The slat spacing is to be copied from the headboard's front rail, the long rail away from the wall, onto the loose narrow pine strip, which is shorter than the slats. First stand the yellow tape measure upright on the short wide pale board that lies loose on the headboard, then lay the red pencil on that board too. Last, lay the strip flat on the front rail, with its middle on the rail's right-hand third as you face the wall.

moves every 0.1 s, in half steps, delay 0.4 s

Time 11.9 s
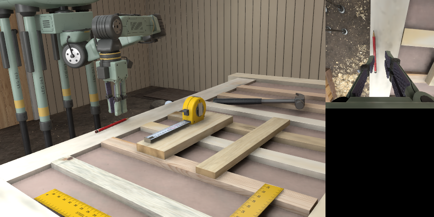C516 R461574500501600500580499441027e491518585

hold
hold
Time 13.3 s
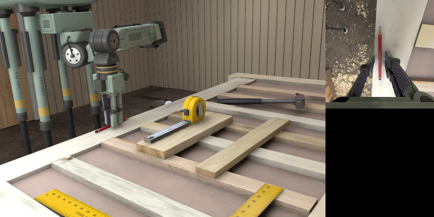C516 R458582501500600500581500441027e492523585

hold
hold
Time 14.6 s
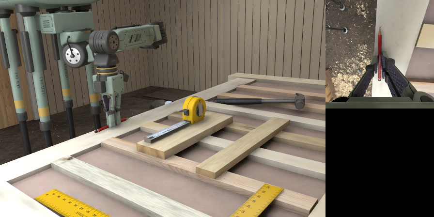C516 R458583501500600500581500441008e492523584

hold
hold
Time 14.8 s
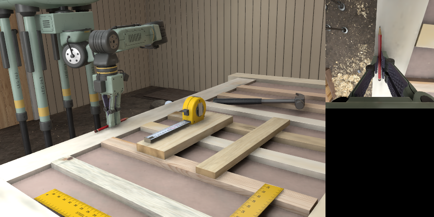C516 R458583501500600500581500441007e492523584

hold
R500482500
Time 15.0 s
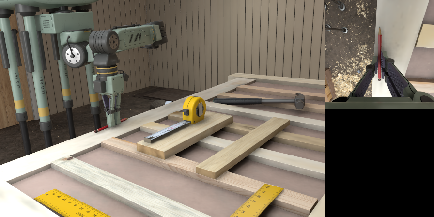C516 R458583501500600500581500441007e492523584

R503458498
R512430489
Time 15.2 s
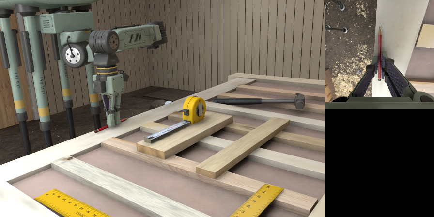C516 R458583501500600500581500441007e492523584

R525420475499502498500e485462485
R546434451497502495500e481466474
R566460434493504492500e481480465
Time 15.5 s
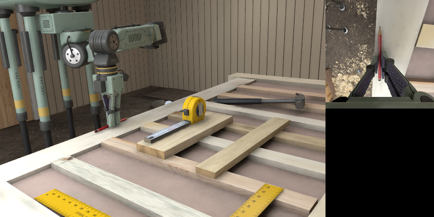C516 R458582501500600500581500441007e492523584

R580480421492504490500e481498458
R583494419492504490500e480506452
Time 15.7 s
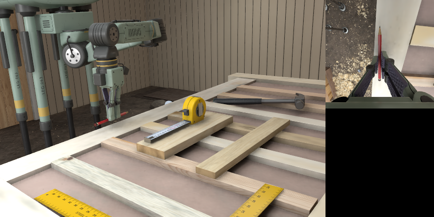C516 R459575500500600500581500441007e491521584

R582498418492504490500e476508445
R584500417492504490500e471506443
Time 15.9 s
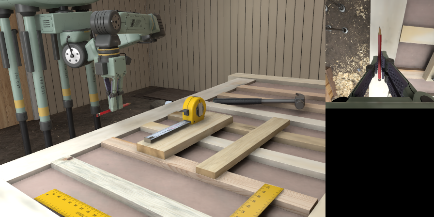C516 R463568496501600499580499441007e489517582

R586500416491504489500
R584500417491504489500
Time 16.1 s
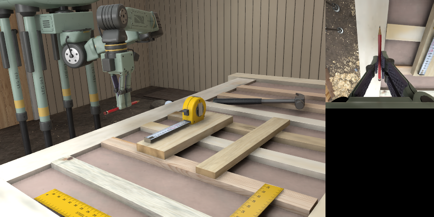C516 R471565488504600497579495439007e487516577

R582502418491504489500
R583506422491504489500
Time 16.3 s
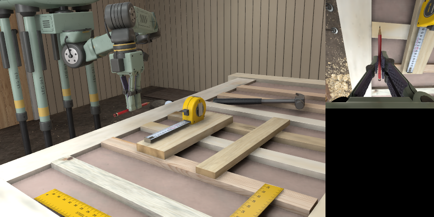C516 R479565480506600495578492438007e485517572

R577524446
R570544470496502493500
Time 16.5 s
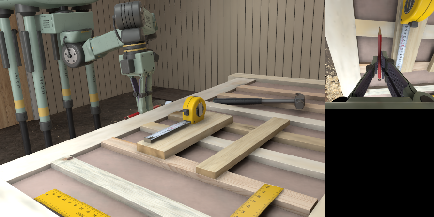C516 R488564471509599493577489438007e481518565

R551552490
R529548498
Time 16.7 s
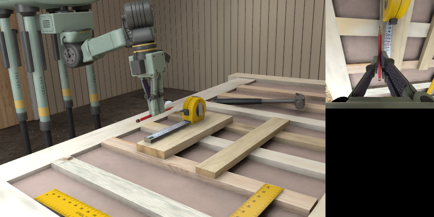C516 R496564463511599490576485437007e476520556

R513536502
R505522502
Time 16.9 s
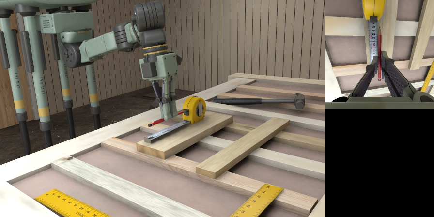C516 R504566457513598488575482436007e469523548

R500510500
hold
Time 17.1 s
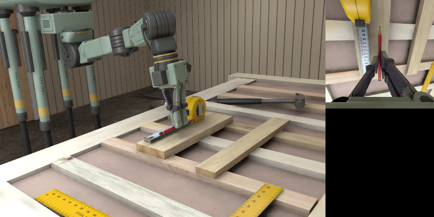C516 R510571455515598487574480436007e467526545

hold
R500502500
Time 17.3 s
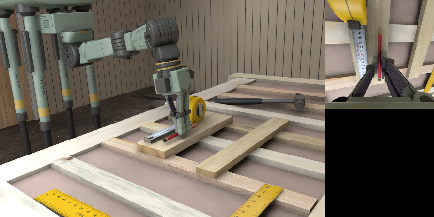C516 R511575455515598487574480436007e468528546

hold
hold
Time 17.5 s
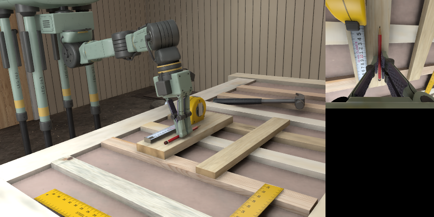C516 R512576455516598487574480436007e469528547

R500500500499500498513
hold
R502498499500500500500
hold
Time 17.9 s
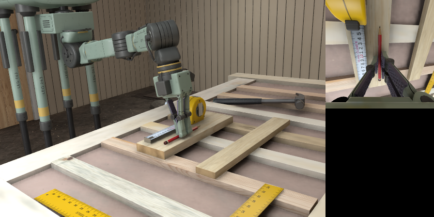C516 R511576455515598487574480436007e469529547

hold
hold
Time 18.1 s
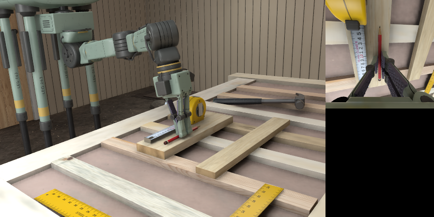C516 R511576455516598486574479436009e469529547

hold
hold
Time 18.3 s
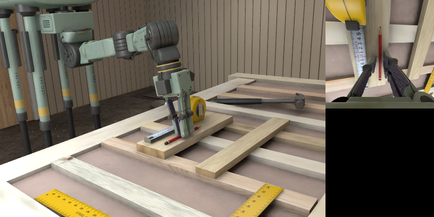C516 R512576455516598486574479436020e469528547

R500484500499500498500
R505464497497500495540e498474505
R523446496492500490540
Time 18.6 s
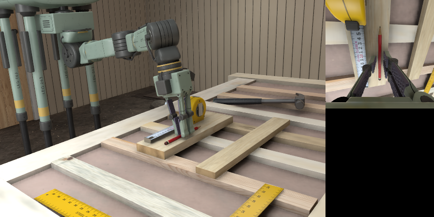C516 R512576455516598486574479436019e469528547

R548444496487500484540
R579464495481498478536
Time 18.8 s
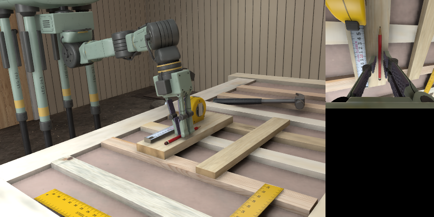C516 R512576455516598486574479436019e469528547

R601484492477500474500
R612496492475500471500
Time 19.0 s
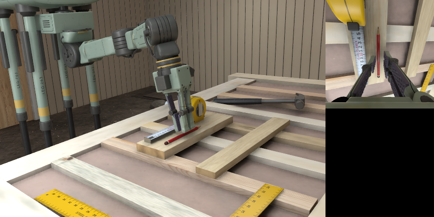C516 R512571455518597485574477436023e469526547

R617500492474500469500
R613502494475500471500
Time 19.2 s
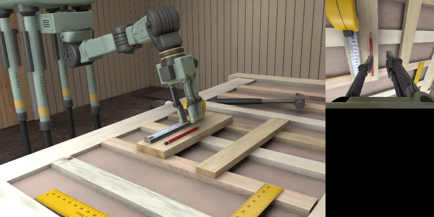C516 R518566455524595480572469438038e470523549

R608508502476500472500e531518531
R604516511481500478500
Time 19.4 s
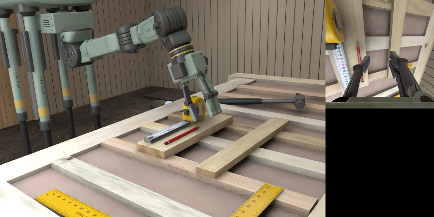C516 R529565454533590472568457441056e472523551

R588520515488500486500
R568520515491500491500
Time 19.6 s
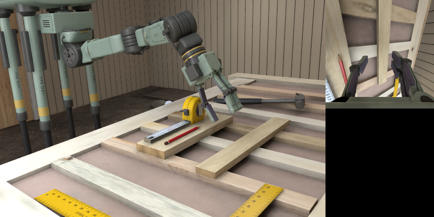C516 R541565453542584465564445445062e476525555

R548516512494500494500
R531510510
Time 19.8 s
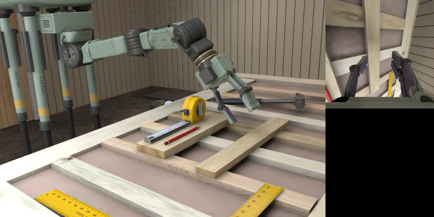C516 R549565453548578460559438449062e479527558

R516508505499500498500
hold
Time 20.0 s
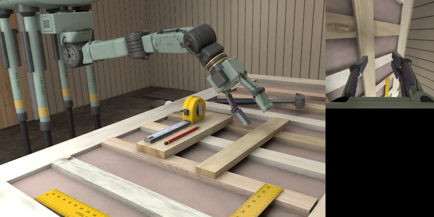C516 R560568455552573456556432452062e479530558

R503500501
hold
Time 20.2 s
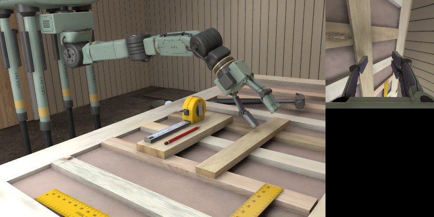C516 R565569457553572455554430453062e479532558

hold
R494494494
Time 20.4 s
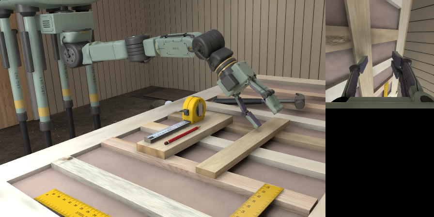C516 R566570457553571454554430454062e479533557

R489488488500502500500
R486492487
R490504490
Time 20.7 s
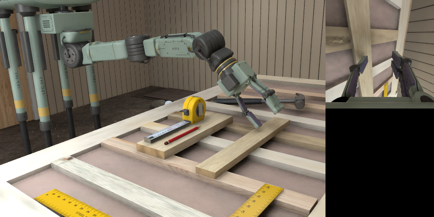C516 R566570457553571454554430454062e479533557

R494510494
R495508496
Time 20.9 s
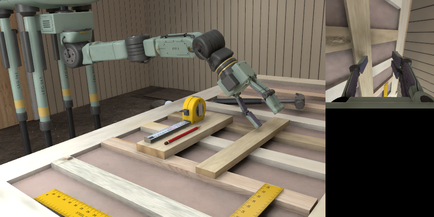C516 R566569457553571454554430454062e479533556

R497504499
R500502500
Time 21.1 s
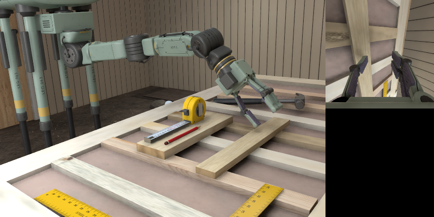C516 R564568455553571454554430453062e478533556

hold
hold
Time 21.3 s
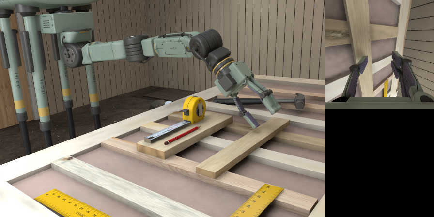C516 R564569454553571454554430453062e478533555

R500510500500502500500
R503518501
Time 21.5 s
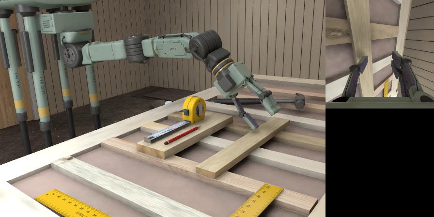C516 R563570454553571454554430453062e478533556

R503522501
R498516501
